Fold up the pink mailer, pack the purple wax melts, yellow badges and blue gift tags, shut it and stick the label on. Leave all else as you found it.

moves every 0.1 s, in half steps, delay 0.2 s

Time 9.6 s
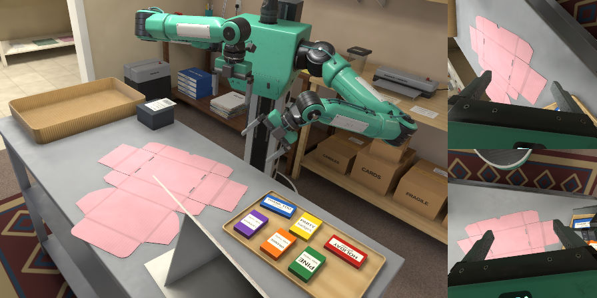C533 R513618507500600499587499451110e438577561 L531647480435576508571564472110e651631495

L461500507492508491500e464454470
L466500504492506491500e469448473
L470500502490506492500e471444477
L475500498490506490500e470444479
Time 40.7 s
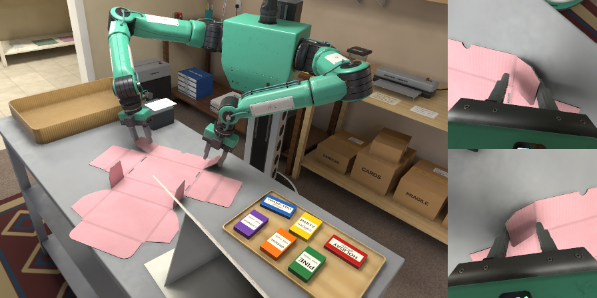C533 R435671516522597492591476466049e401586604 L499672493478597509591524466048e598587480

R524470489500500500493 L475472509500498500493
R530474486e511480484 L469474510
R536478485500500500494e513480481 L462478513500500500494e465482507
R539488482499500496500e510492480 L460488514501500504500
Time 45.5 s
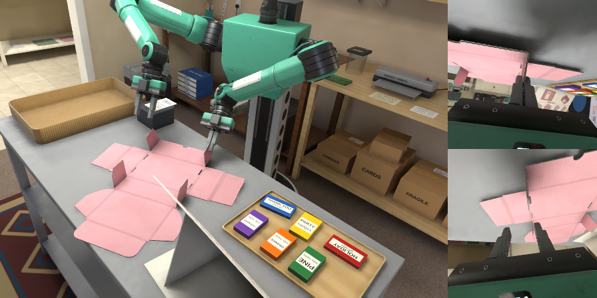C533 R437641513483588456593500464043e404566614 L496663495475570434593500464002e572577487

R510486500491500504500 L511482504547500481500e548488493
R514492501489500504500 L513486506547500481500e541498492
R518496501489502504500 L516490509547500481500
R518500501491502504500 L516492511547500481500
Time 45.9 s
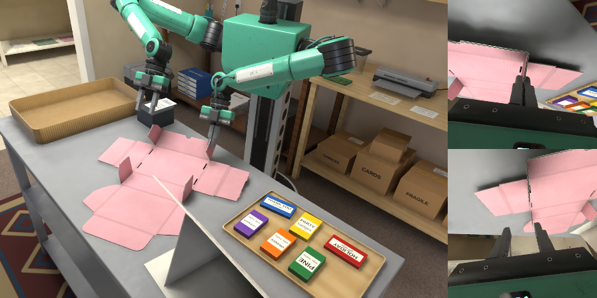C533 R439637513480583448593500464043e404565617 L499658496486592464593500464002e586572485

R518502501491502506500 L516492511547502481500
R519504503489502506500 L516494509545502481500
R519504503489500504500 L516496509545502481500
R519506503491500504500 L514498510547500481500
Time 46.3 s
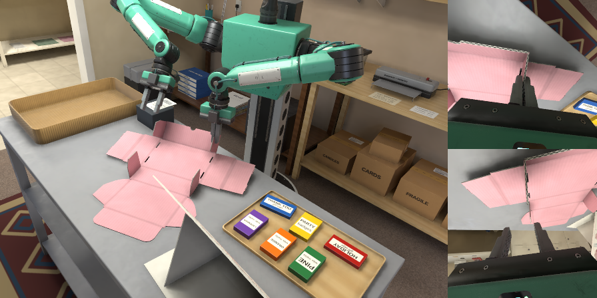C533 R443637514476578443593501462043e404565616 L502656498497600493593500463002e590576483

R519506503491500504500 L512500508547500479500e489534494
R519506503491500504500 L511504504545502479500e481534495
R517506503489502504500 L508504501545502479500e477540496
R519506503489502504500 L504506497545500479500
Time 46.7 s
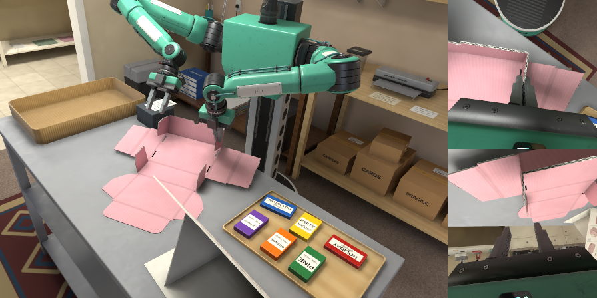C533 R447638515474573437593500462043e404566615 L505655500510596526592500462002e589583481

R518506501491500504500 L501506494543500482500
R514506499493500503500 L499506494536500485500
R511504502494500503500 L499506494524500487500
R506502501 L499504496513500492500
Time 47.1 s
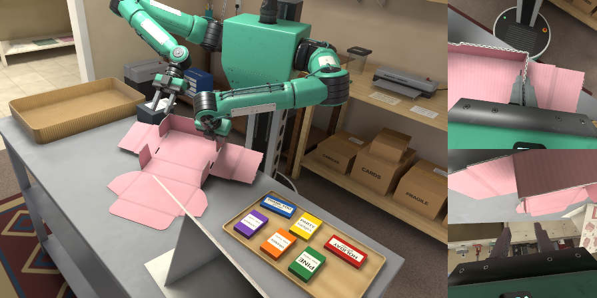C533 R451639516471567431592500461043e404568612 L505655499522580555592501461002e583593481

hold
hold
R499518496
R499534494500498500494
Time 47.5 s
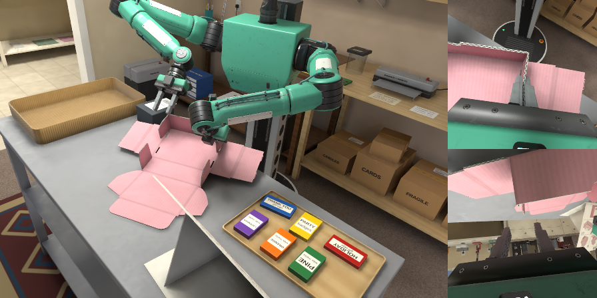C533 R452639516471565430592500461043e404568611 L505656499526575561592500461002e580597481

R498552490e495526483
R498560488500496500493e498530478
R500552490e497528482
R501540494500498500470e497522486
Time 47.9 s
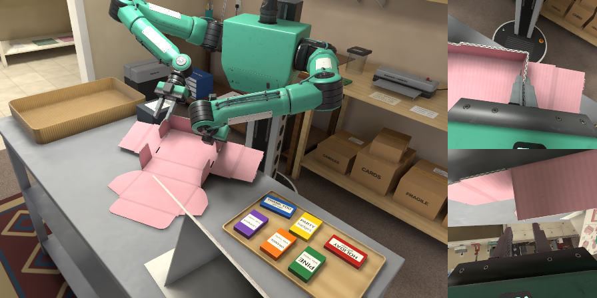C533 R452647515471565430593500462030e403572608 L505656499526575561592500461002e580597481

R499522496500498500500 L500502498
hold
hold
L500502498502500500534
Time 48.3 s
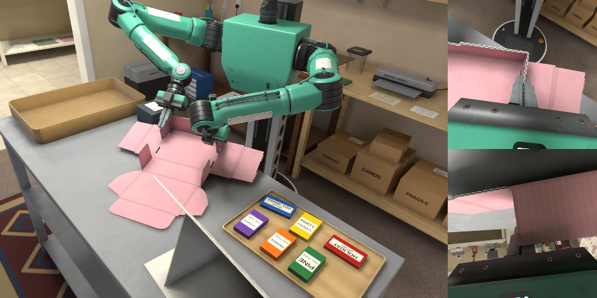C533 R452653514473565429593500464002e403577605 L505656499526575561592500462002e580597481

hold
hold
hold
R500502498502500498500 L499502496500500500520
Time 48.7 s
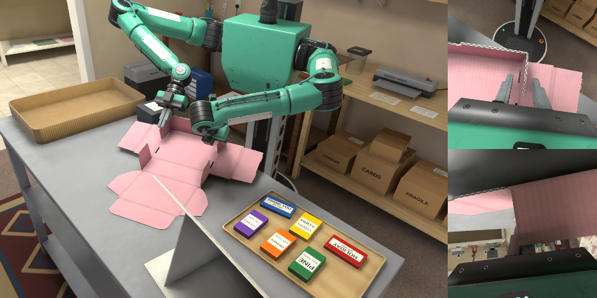C533 R452653514473565429593500464002e403577605 L505656499526575561592500462036e580597481

R497500494509500496500 L496496491500496500500
R494496491521500492500 L493490485502494500500
R494494491532500488500 L491484483
R493492493538500485500 L489484484502498500500
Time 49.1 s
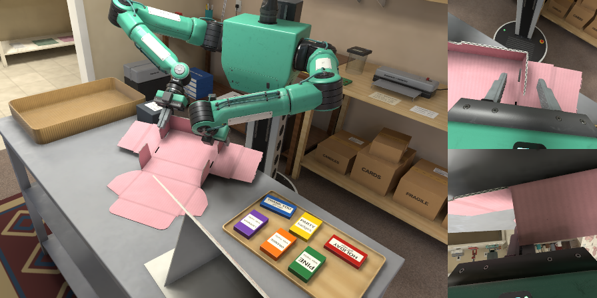C533 R452653513474568432593500464002e403576606 L505655498525575562593500463056e580597481

R492492499542500484500 L488488490
R493494505544500484500 L487496496502500500500
R494498509544502484500 L488504500
R493500507543502482500 L490510500502500498500e489500504
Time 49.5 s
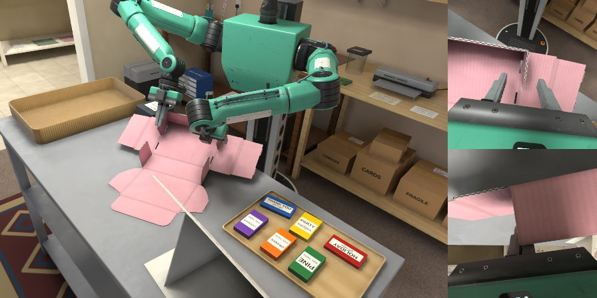C533 R450650513483588456594501465002e408565604 L502652495524573563594500465056e577597482

R492504499543500482500 L491514494e487500505
R492508491544500484500 L490516488502500500500
R495508487536500485500 L491516485
R497508486526500489500 L495514485502500500500
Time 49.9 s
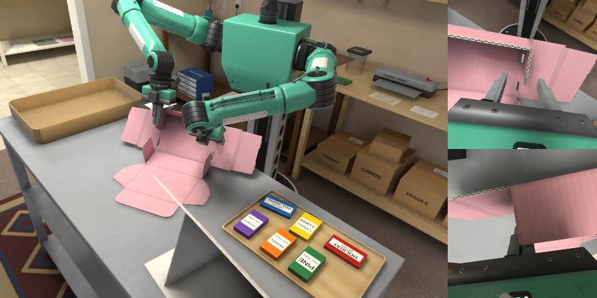C533 R448650513493598481594500465002e409565601 L500653495524573564594500465056e575597482

R499506492e510504478
R500506498506500497500 L497504496
hold
hold
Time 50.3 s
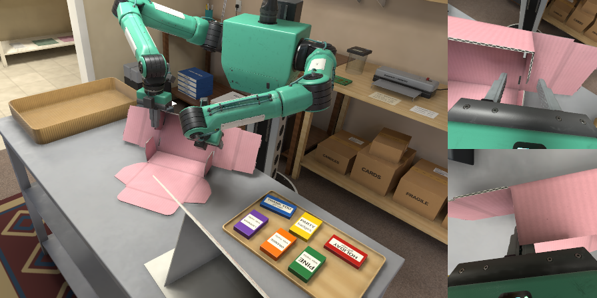C533 R447651511499600497594500465002e412568593 L499655493525572565593500465056e572599483

R496508491511500496500 L499510492500498500497
R493512483521500492500 L497520486500498500491
R491518473529502491500 L494528481
R488520470533502490500 L492530479502500500495
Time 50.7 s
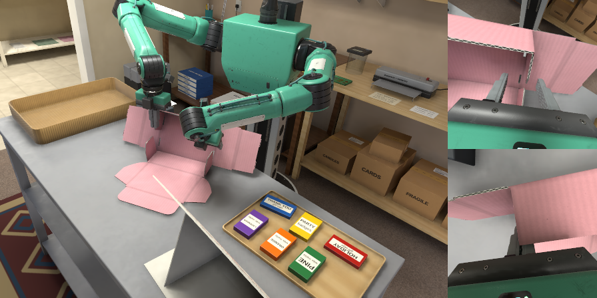C533 R447652510502600504594500465002e413570590 L499657492524572565594500465047e572600483

R488518470532500488500 L492528479
R488516470532500488500 L494524481500500500495
R488516470532500488500 L495522485500500500500
R490518469531500490500 L497522486502500500497
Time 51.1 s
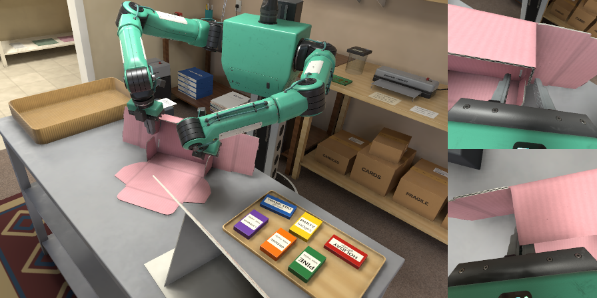C533 R444654504511595528593500464002e420578576 L498663488524572565594500465037e568604484

R491516475525500491500 L498518490
R493514483519500492500 L497512493
R496508491 L497508496
hold
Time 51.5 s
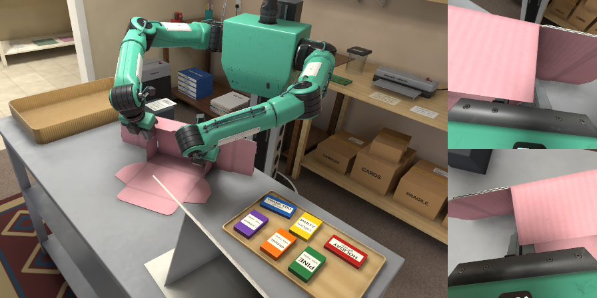C533 R443657499517587546594500465002e430588564 L497666486524571566594500466034e566607485

hold
L500502500500500500466
L500502498
hold
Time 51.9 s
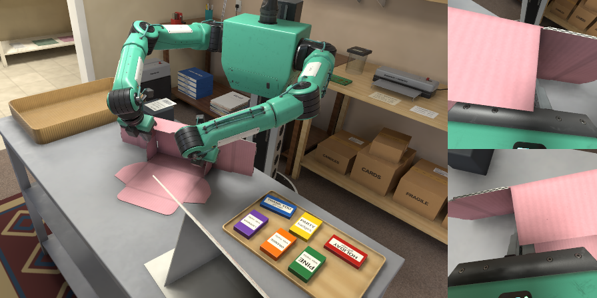C533 R443657499517587547594500465002e430589563 L497666486524571566594500465032e566607485

hold
R500504498502500500534
hold
hold
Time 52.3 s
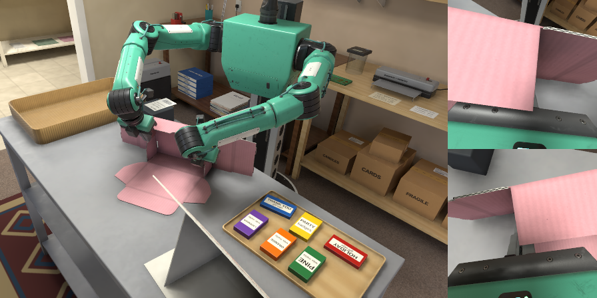C533 R443657499517587547594500465008e431589563 L497666486524571566594500465002e566607485

hold
R498502498498500500500 L500500498498500500500
R497496496494500501500 L497496494492500501500
R494486491491500504500e497478505 L494490489485502505500e507470497
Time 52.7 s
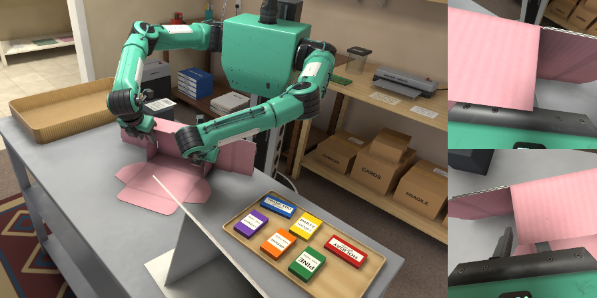C533 R443657499518586547594500465036e431589563 L497666485524571566594500465002e566607485

R490474481487502505500e499470508 L490484481476502511500e515456493
R487468472481504508500 L490478478468504514500
R483462464479504508500 L491478475466504514500
R481460463479502508500 L489478476466504514500
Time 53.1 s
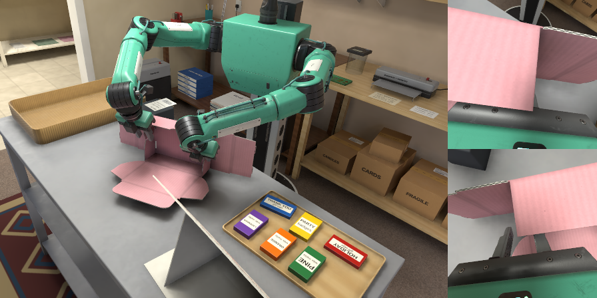C533 R441653496515590540593500464036e430585564 L496664483521581555593500464002e568601484

R470460469479504508500 L489482476466502514500
R459464479479504508500 L489484476466504516500
R450470495476504504500 L489488476466504516500e526456499
R447480508475504498500 L489490476466504516500e524460500
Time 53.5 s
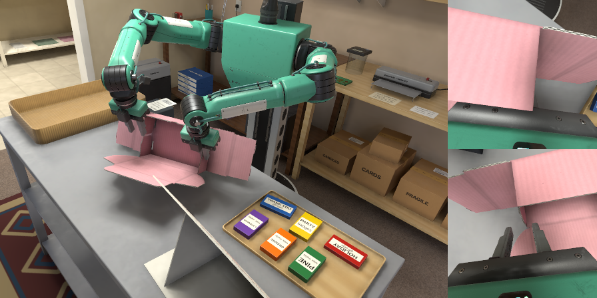C533 R434643489510597522592500461036e428578568 L493658477512595528592500461002e575590483

R442486517472506493500 L490492478466504514500
R443494521472506491464 L491494475466504516500
R442500525472506491500 L491498475466504516500
R440504527470506491500e441508588 L491500473466504516500
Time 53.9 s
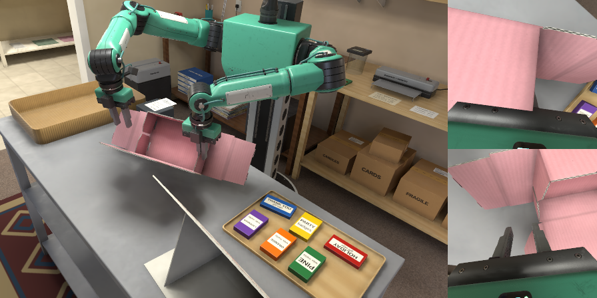C533 R424639491513599505591490459036e419575578 L492656473502600505591500459002e579584483

R440514529470508489500e445514589 L489502474466504516500
R443524533472510489500 L491504473466504516500
R450542536472510491500 L491508471467504518500e513482502
R458554536472510491500 L491510471469504518500
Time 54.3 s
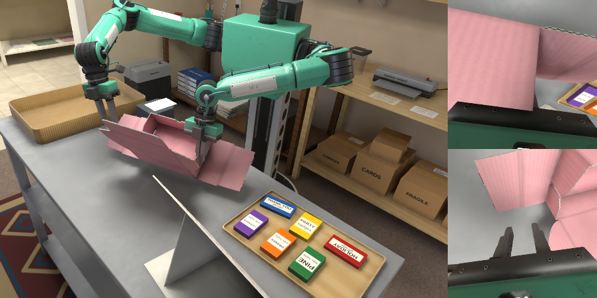C533 R410641499520596479586473458013e404578602 L489656467489596476590500456002e584578483

R465570533474512491500 L491512471469502518500
R472586526474512491500 L491514471467502518500
R489598516472512491500 L497516482466502516500
R501602514474510491500e486556545 L502516498468502516500
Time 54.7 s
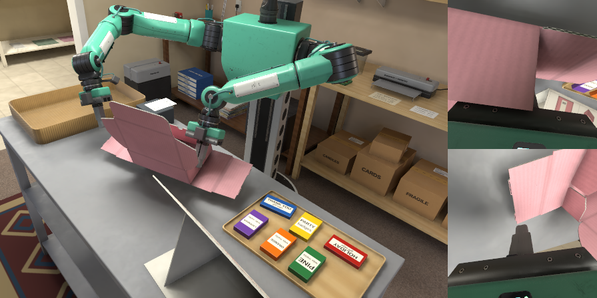C533 R402653506523589461581460458000e398586616 L488658462477587457589501455002e586576483

R503586507481508497500 L503512504474502515500
R504564499488506502500 L503510504482500512500e500506498
R503536495 L502506500491500506500
hold
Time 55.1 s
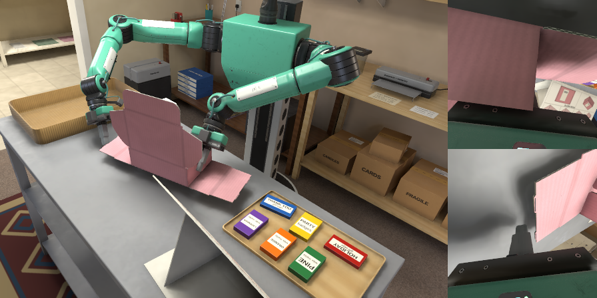C533 R402672508523580445577450460000e394598626 L488660461468573440588500453002e587579483

R500502498500502500500 L500504498500500500500
hold
hold
R511498496
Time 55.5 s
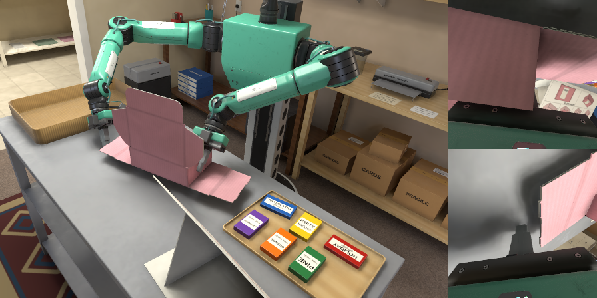C533 R402675508522579443577450460000e394599626 L488661462467571438588500453002e586579483

R521492494
R525490491 L502512498
R522490488500502500500 L502522498
R518486487498502500500 L502528498
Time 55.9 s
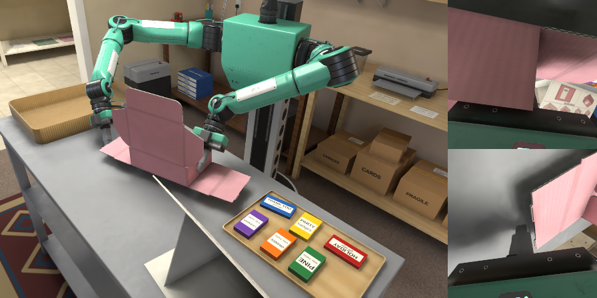C533 R405674508522579443577450460000e394598626 L488661462467571438588500453002e586579483

R514478487498502502500 L498526498
R516470487499502506500 L496524501
R519466484500502510500 L496524501
R527462479503502516500 L496524501e494512499
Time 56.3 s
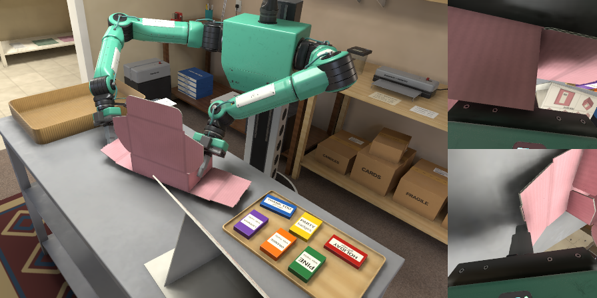C533 R408669506519579442577451458000e395594624 L488667461468571437589499454002e585583482

R532460476506502519516 L498524500e496512499
R532454476506502523500 L498516500e498510498
R532446476509502527528e519452462 Le498504498
R536446475509502529500e521456459
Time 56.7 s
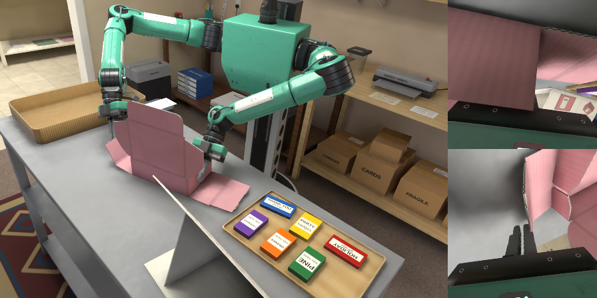C533 R413661502509582444581461456015e396587620 L488671461467571438589500454002e584585482

R541452470509502527518
R554458463509500527500
R563466458509500527516
R558484463507500525500
